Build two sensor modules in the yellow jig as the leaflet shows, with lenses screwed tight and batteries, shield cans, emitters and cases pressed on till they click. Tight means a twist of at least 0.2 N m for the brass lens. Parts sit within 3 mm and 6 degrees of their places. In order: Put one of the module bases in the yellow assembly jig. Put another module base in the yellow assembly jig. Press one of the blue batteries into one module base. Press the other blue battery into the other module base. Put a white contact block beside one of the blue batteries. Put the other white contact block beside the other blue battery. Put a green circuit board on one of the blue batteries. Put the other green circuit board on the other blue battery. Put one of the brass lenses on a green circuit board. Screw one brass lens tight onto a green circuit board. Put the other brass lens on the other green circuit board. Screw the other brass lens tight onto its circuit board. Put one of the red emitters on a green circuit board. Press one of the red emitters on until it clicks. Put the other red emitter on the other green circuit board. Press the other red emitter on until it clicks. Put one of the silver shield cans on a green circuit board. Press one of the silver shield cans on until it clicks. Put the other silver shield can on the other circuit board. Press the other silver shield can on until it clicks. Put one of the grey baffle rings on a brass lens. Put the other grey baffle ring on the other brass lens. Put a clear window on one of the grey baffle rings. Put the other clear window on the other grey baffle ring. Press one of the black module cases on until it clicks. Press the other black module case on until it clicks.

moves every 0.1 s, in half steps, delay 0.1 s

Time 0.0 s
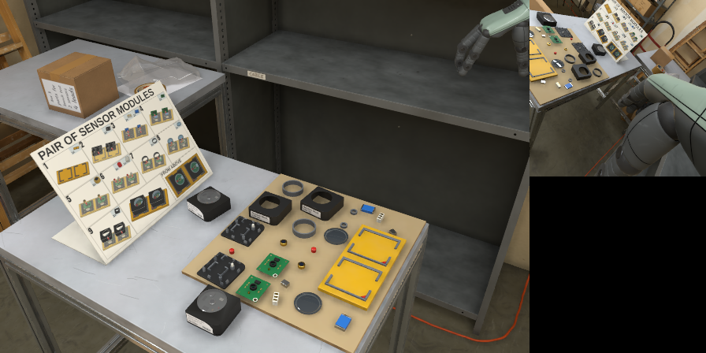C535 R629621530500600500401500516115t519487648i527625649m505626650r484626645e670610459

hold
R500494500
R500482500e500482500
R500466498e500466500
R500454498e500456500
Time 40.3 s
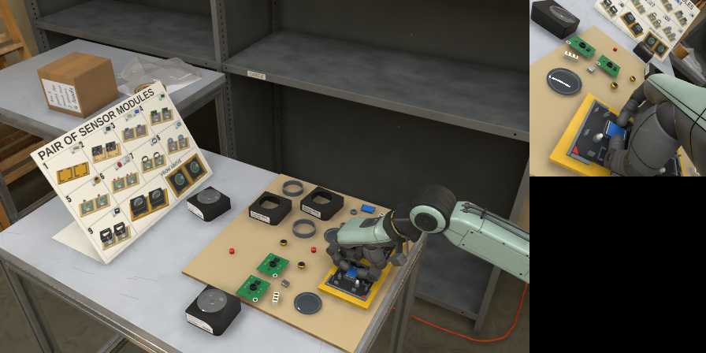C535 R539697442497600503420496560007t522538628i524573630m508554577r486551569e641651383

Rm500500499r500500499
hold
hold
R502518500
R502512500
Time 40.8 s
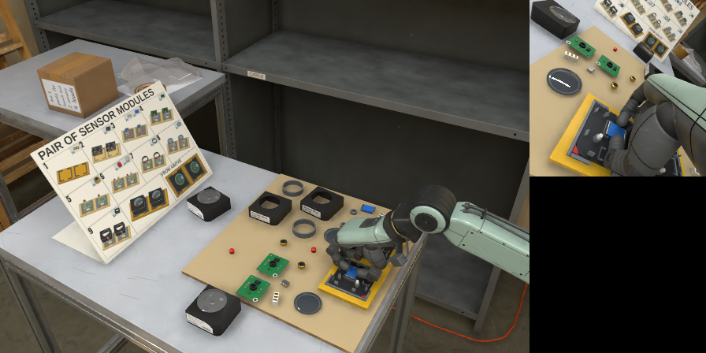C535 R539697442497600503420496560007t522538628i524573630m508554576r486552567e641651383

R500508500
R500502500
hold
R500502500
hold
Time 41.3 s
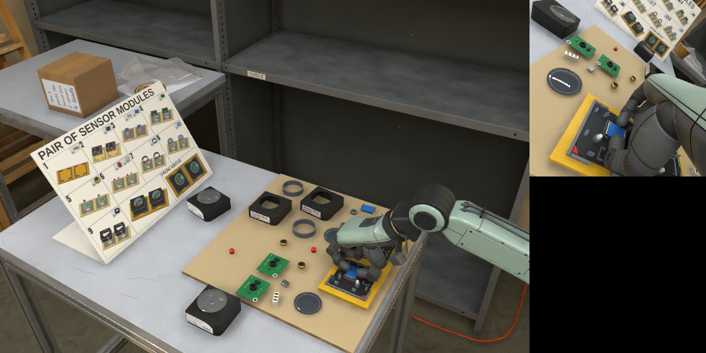C535 R539696442497600502420497560007t522538629i524573631m508554576r486552567e641652383

hold
R502500500t502515493i503485493
Rt500500499i500499500
R500498500t500499500i500501500
R501496498
R502488500t500498500i500502500
R500480502t500498500
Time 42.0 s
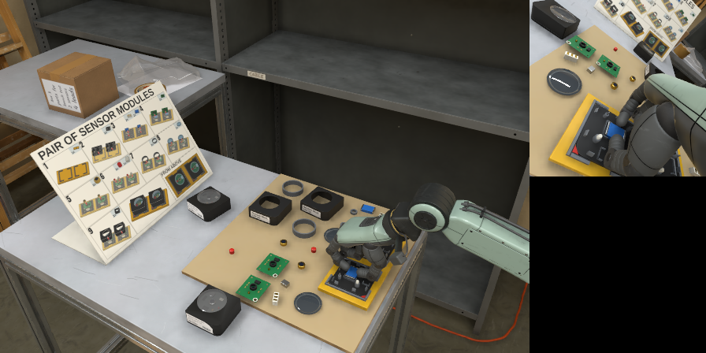C535 R539696441497600502420497560008t522537629i524575631m508554576r486552567e641651383

R502478508500506500500t500497500i499504499m500499503r500499503
R504480516500512500500t500498500i499503499m500498508r500498507
R509486529500520500500t500499500m500498509r500497508
R514494540500528500500m500499508r500498508
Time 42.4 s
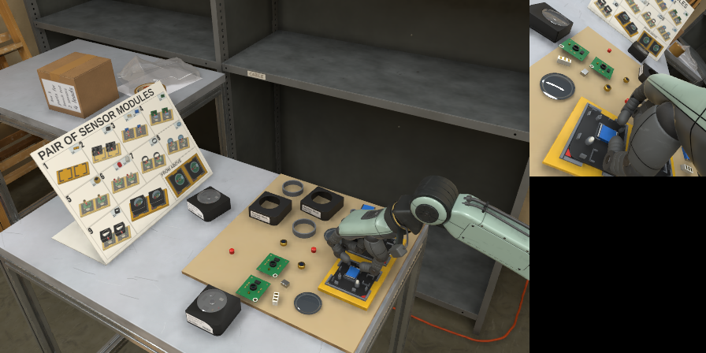C535 R540692443497600502423497563011t522535629i523578630m508553579r486550571e640651384

R515500546500534500500m500500506
R516500550500536500500m500501504r500500503
R516500550502536500500
R518500549501536498500r500500501
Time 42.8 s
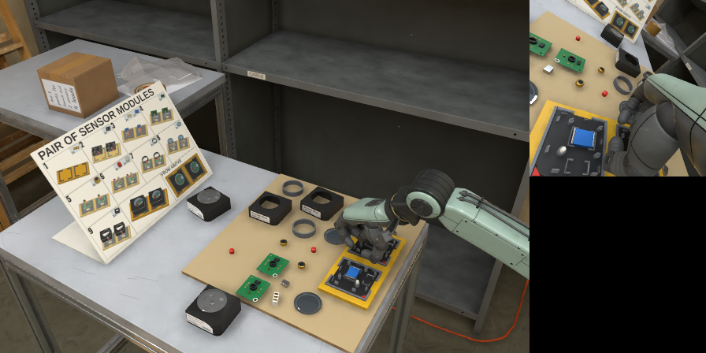C535 R543691453497600502441497580011t522535629i523578630m508552589r486548579e638652385

R518500547501536498500
R516500548502536500500
R516500550500536500500i500499500
R518502549500536500500
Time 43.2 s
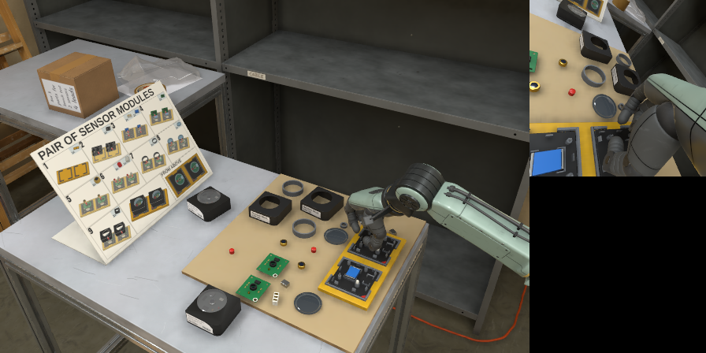C535 R547691464498600503465496594012t522535629i523578630m508553589r486548579e633651388

R516500548502536500500
R516500548501536498500
R516500548501536498500
R516498548500536500500
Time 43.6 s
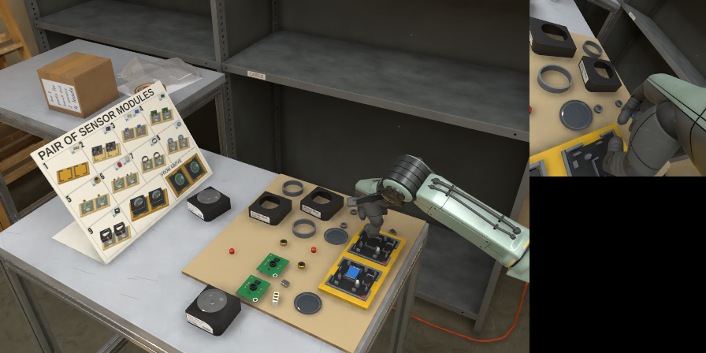C535 R551691475499600503493497600011t522534629i523578630m508553589r486548579e626651393

R518498547500536500500
R518500549501536498500
R516500548501534498500
R516502548500534500500
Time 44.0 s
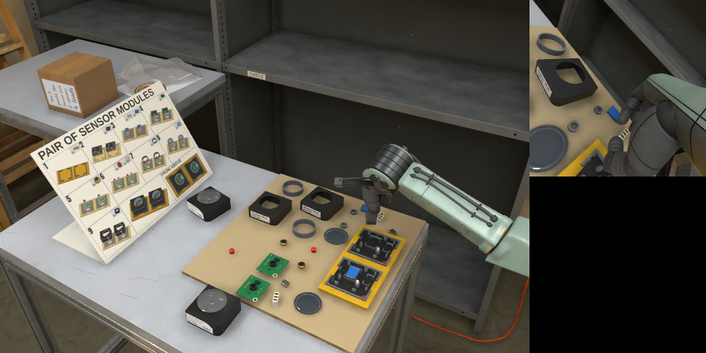C535 R556691487501600503524497597011t522534629i523578630m508553589r486548579e617648402

R515512546500534500500
R514522542501532498500
R510524533501524498500
R507518521500514500500
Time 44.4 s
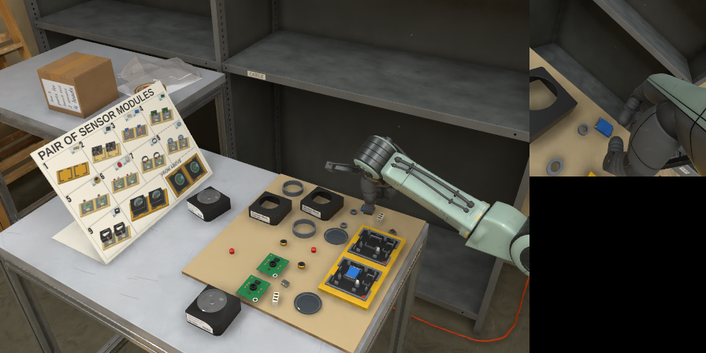C535 R559694496502600503545497589011t522535629i523578630m508553589r486548579e612646408

R504510507500506500500
hold
hold
hold
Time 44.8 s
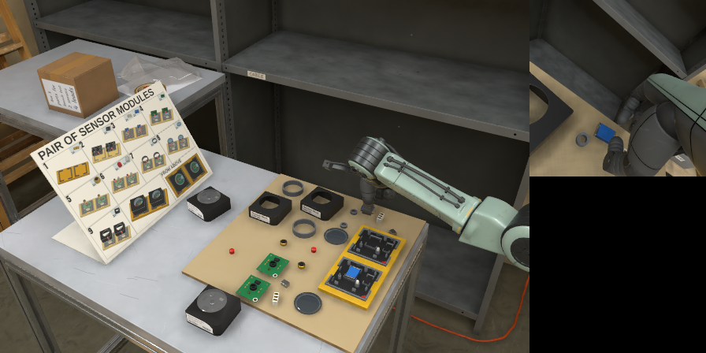C535 R560696498502600503551497586011t522535629i523578630m508553589r486548579e610645410

R491504506i500501500
R486508510500502500500
R489512507
R496514501
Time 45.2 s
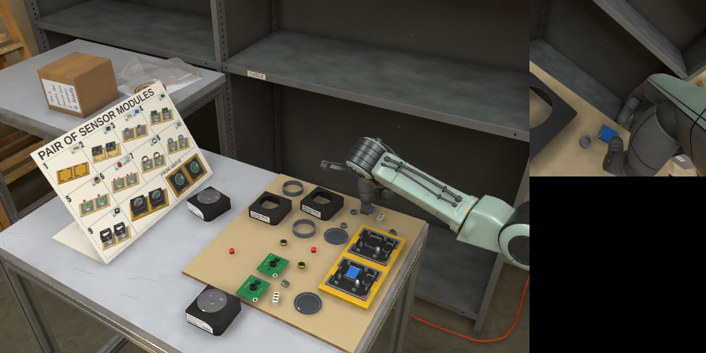C535 R558697499502600503552496586012t522535629i523578630m508553589r486548579e608644411

R501514498
R502514500
hold
hold
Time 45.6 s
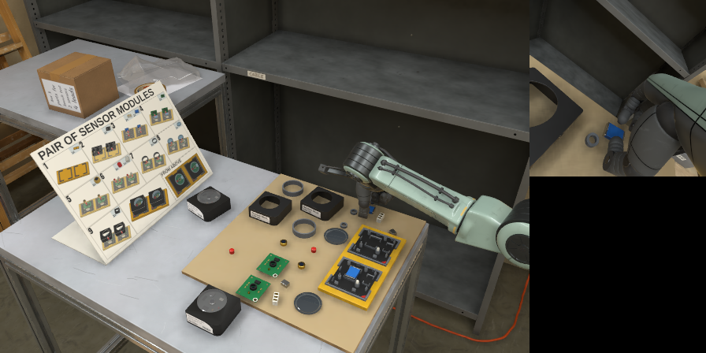C535 R558701500502600503552496585012t522535629i523578631m508553589r486548579e608644412

hold
hold
Rt500502500i500498500
Rt500505500i500495500
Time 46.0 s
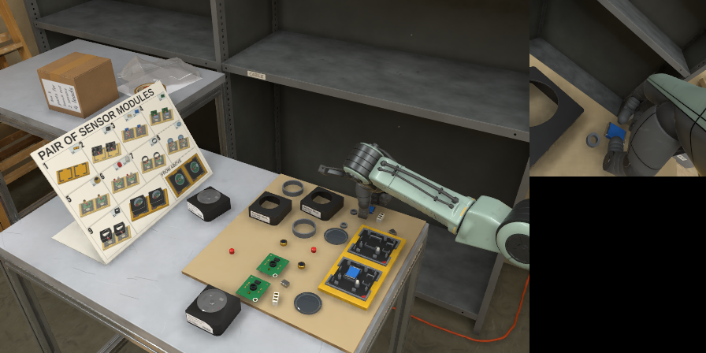C535 R558701500502600503552496586012t522535629i523578631m508553589r486548579e608644412

hold
Ri500495500
Rt500497500i500499500
Rt501499499i501498499m500500499
Rt501502498i501496497m500500496r500500497
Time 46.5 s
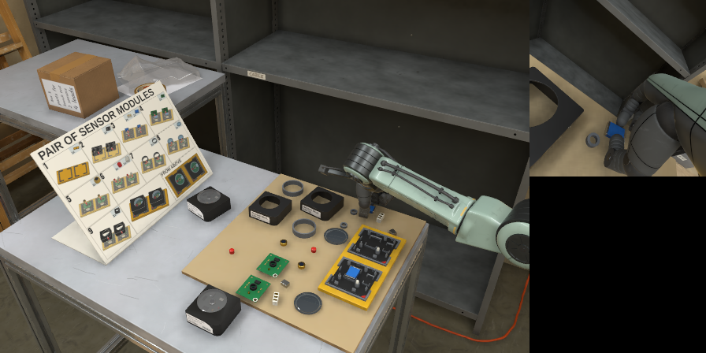C535 R558700500502600503552496586006t522538629i524574631m508553589r486548579e608644412

Rt501505498i501494497r500500496
Rm500500496
Rm500500496r500500497
Rt500506498m500500496r500500497
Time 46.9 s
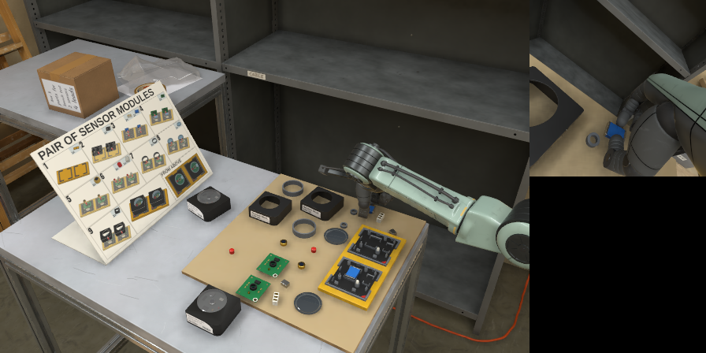C535 R558701500502600503552496586007t522537628i524573630m508553585r486548576e608644412

Rm500500496r500500497
Rm500500496r500501497
Rr500501497
Rm500500497r500501497
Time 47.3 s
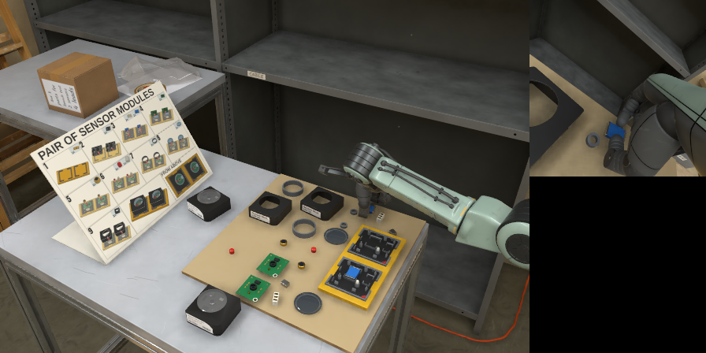C535 R558700500502600503552496586007t522537629i524573630m508553580r486549572e608644412

hold
Rm500501498r500501498
R500492500
R500480498500498500500
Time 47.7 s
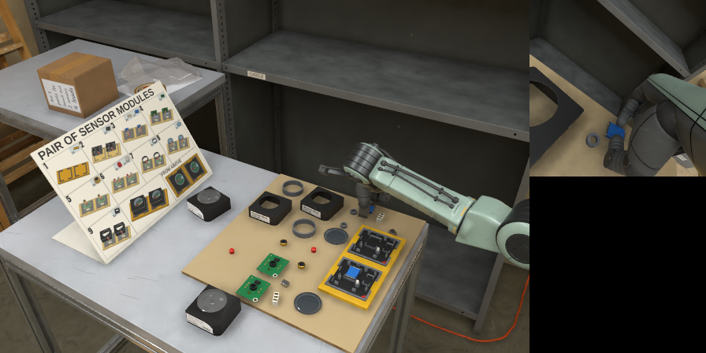C535 R558700500502600503552496586007t522537629i524573630m508553577r486550569e608644412

R499464496500494500500r500502499
R500454492500490500500
R500458484500482500500
R499470478500472500500
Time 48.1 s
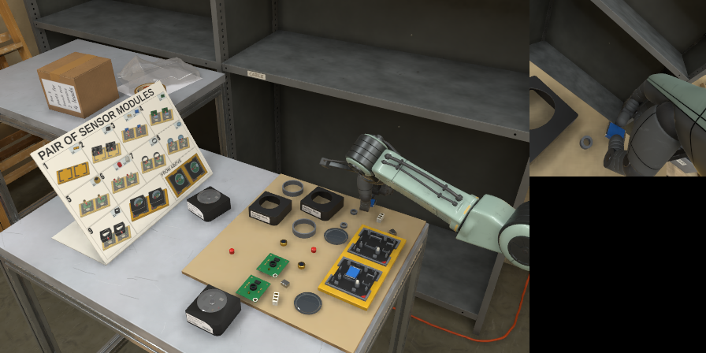C535 R558692498502600503546496589007t522537629i524573630m508554576r486552567e611645409

R498484474500468500500
R496496474500466500500
R498502474500464500500
R497500472500464500500
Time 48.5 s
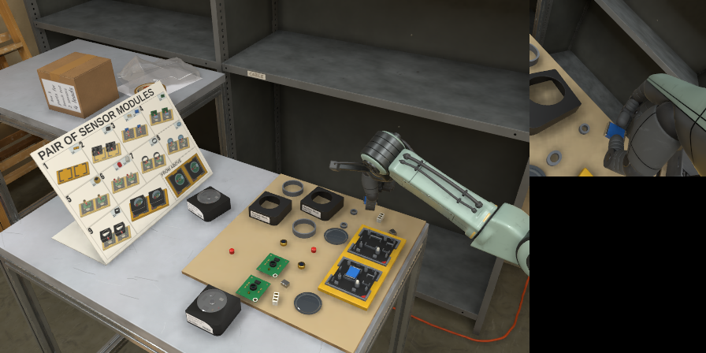C535 R557689493501600504526496596007t522537629i524573630m508554576r486552567e616648404

R497500472500466500500
R498500474500466502500
R498500474499466502500
R497500472498466500500
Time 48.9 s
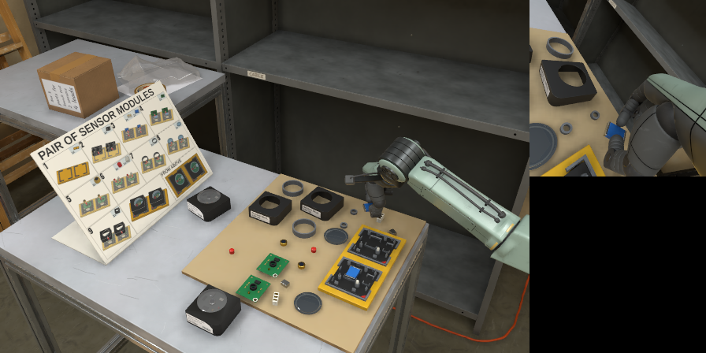C535 R556689486500600504496496600007t522537629i524573630m508554576r486552567e625650397

R497500472500466500500
R498500474500466500500
R500502473500466500500
R497500472500464502500
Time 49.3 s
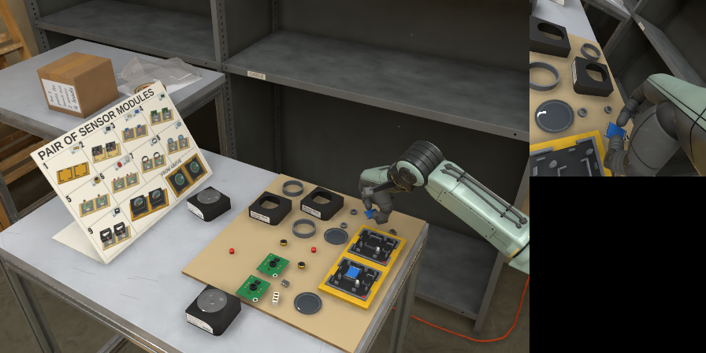C535 R556689481500600504473496596007t522537629i524573630m508554576r486552567e629651393

R497500472499464502500
R498500474498466500500
R497502472500466500500
R495500472500466502500
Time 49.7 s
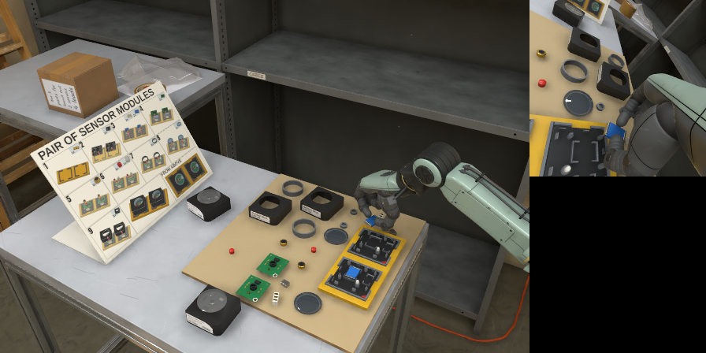C535 R555689475499600503447497585007t522537629i524573630m508554576r486552567e634651389

R497500472498466500500
R498502474498466500500
R497508478498470500500
R498516482500478500500
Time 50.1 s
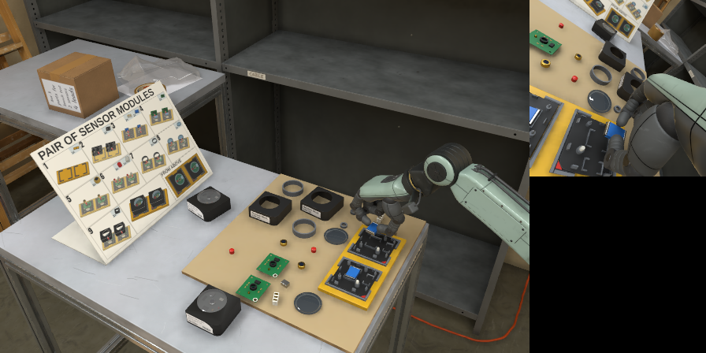C535 R554690469498600503427496568007t522537629i524573630m508554576r486552567e636652387

R499520488500486500500
R501520494
hold
R500502500
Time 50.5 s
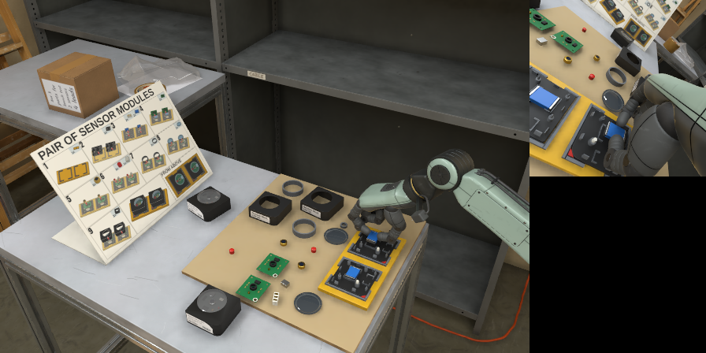C535 R554693466498600503419497559007t522537629i524573630m508554576r486552567e637652386

hold
hold
R500502500
R501504498500502500500
R501506498
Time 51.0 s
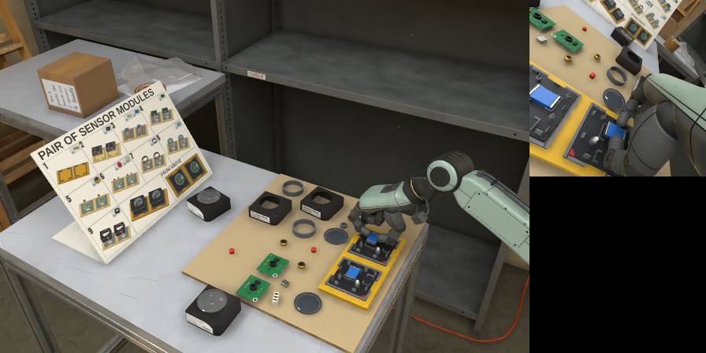C535 R554694466497600502420496559007t522537629i524573630m508554576r486552567e637652385

R502508500
R500510500
R500510500
hold
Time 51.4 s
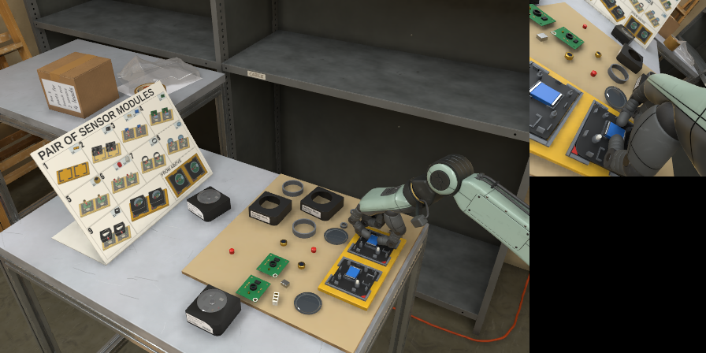C535 R554696466497600502420497560007t522537629i524573630m508554576r486552567e637652385

hold
R500508500t501509496i501492497r500499501
R500510500t502517491i503484492m500500502r500499502
R500514500t503526485i505476486
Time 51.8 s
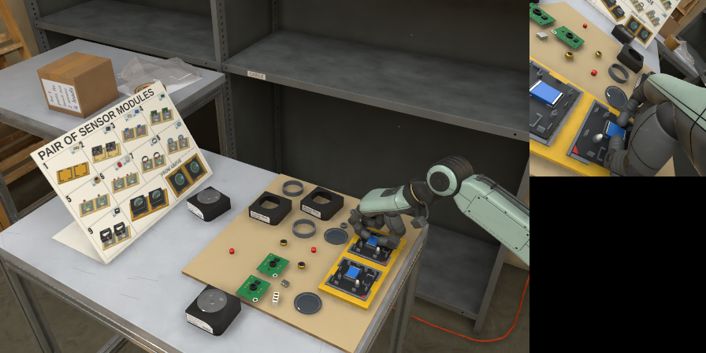C535 R554696466497600503420496560007t522537628i524573630m508554576r486552568e637652385

R500518500t504528484i506475484m500500501r499500500
R500520500m500500499r500500499
R500522500i506474484m500500498
R500524500t504527485
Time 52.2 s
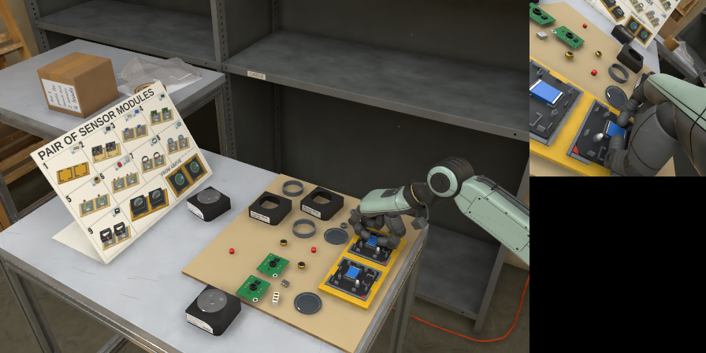C535 R554697466497600503420496560007t522538628i524573630m508554577r486551568e637651385

Rr500501499
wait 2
R500518500
R500514500
R500508500
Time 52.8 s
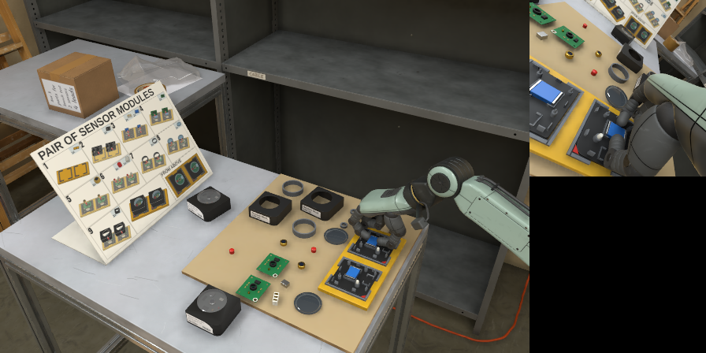C535 R554697466497600503420496560007t522538628i524573630m508554576r486552567e637652385

R500502500
hold
hold
R501502498t503522489i504480488
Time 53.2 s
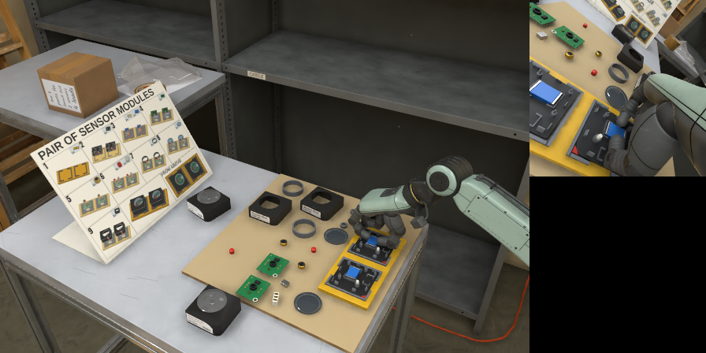C535 R554696466497600503420496560007t522538629i524573631m508554576r486552567e637652385

R501500498t501508497i502492497
R501498498t500499500i499500500
R500496498i499501500
R500490498t499498500
R502480501t500497500i500501500
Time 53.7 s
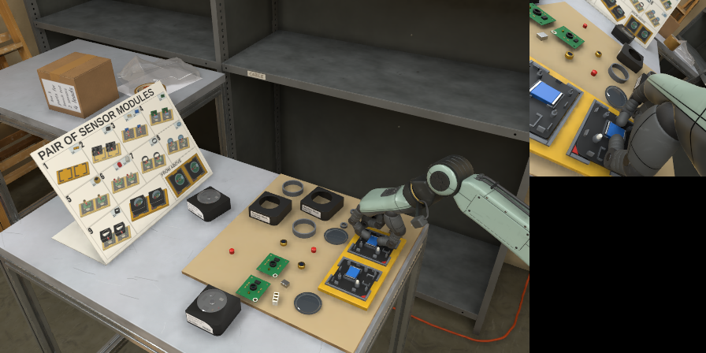C535 R554696466498600502420497560007t522538629i524574631m508554576r486552567e637652385

R506476515t500496500i499504500m500499503r500499503
R510480533t500498500m500500507r500499506
R519488559m500500507r500499506
R528498582t500501500i500501499m500500507r500499506
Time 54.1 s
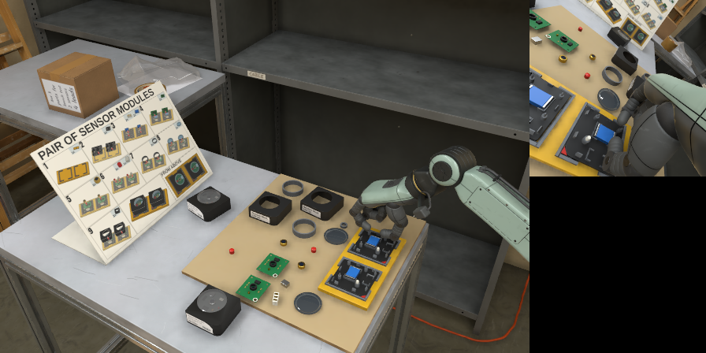C535 R555691469497600503420496560012t522534629i523577631m508553579r486551570e636652387

R532508591500498500500m500499506r500498505
R531518587m500499505r500498505
R524520566m500500503
R514518542
